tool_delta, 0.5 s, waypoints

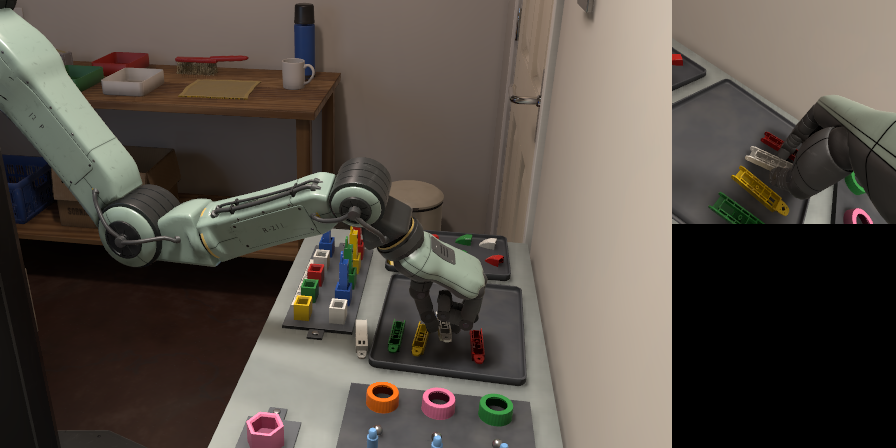R 162 569 882, 2 99 16, 100 -1 -8, 3, tips 20 39 149, 21 71 150, 8 52 82, -13 48 73. Base. Camera 617, 0 42 91, 100 -1 0

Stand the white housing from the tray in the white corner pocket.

R528451466495445443497t502516495i503485494m500501494r500502495 B500500500
